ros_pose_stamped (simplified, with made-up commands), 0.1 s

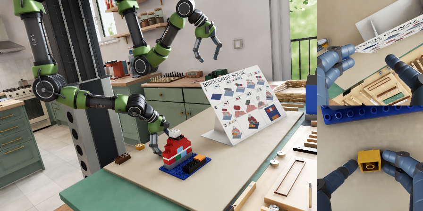R 352 45 32, 22 -3 -98, -11 -99 1, 37, tips 0 -27 145, 12 26 146, -12 27 147. L 439 320 376, 0 0 -100, 69 72 0, 46, tips 0 32 146, 12 -30 146, -12 -31 147. Base. Camera 1008 -573 467, -70 67 -25, 71 68 -17
right_pose: {position: {x: 0.3521, y: 0.0449, z: 0.0319}, orientation: {x: 0.992, y: -0.055, z: 0.111, w: 0.009}}
right_gripper: {position: 0.0369}
right_thumb: {thumb_x: 0.0000, thumb_y: -0.0273, thumb_z: 0.1454}
right_index: {index_x: 0.0115, index_y: 0.0265, index_z: 0.1465}
right_middle: {middle_x: -0.0115, middle_y: 0.0270, middle_z: 0.1466}
left_pose: {position: {x: 0.4388, y: 0.3197, z: 0.3757}, orientation: {x: -0.374, y: -0.927, z: 0.001, w: 0.001}}
left_gripper: {position: 0.0455}
left_thumb: {thumb_x: 0.0000, thumb_y: 0.0320, thumb_z: 0.1457}
left_index: {index_x: 0.0115, index_y: -0.0304, index_z: 0.1463}
left_middle: {middle_x: -0.0115, middle_y: -0.0308, middle_z: 0.1467}
base: {forward: 0.0000, left: 0.0000, turn_left: 0.000}

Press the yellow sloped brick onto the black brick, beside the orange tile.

right_pose: {position: {x: 0.3521, y: 0.0450, z: 0.0317}, orientation: {x: 0.992, y: -0.056, z: 0.111, w: 0.009}}
right_gripper: {position: 0.0289}
right_thumb: {thumb_x: 0.0000, thumb_y: -0.0223, thumb_z: 0.1454}
right_index: {index_x: 0.0115, index_y: 0.0215, index_z: 0.1465}
right_middle: {middle_x: -0.0115, middle_y: 0.0220, middle_z: 0.1467}
left_middle: {middle_x: -0.0115, middle_y: -0.0311, middle_z: 0.1466}
base: {forward: -0.0001, left: -0.0001, turn_left: 0.000}
